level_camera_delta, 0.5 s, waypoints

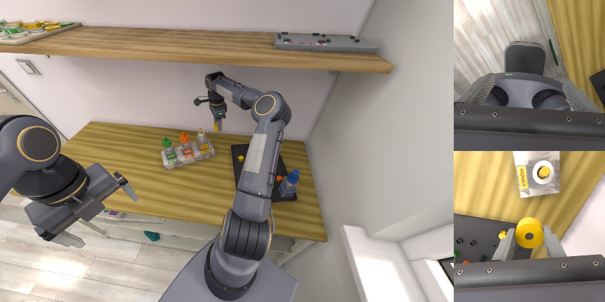R -45 529 663, 0 100 0, -33 0 94, 42. L -258 362 137, 0 100 0, 59 0 81, 110. Base. Head -54 47. Camera 730, 0 74 68, 100 0 0

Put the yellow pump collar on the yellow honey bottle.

R410488500501464500495 L500500500500500500500 B500500500 E501500
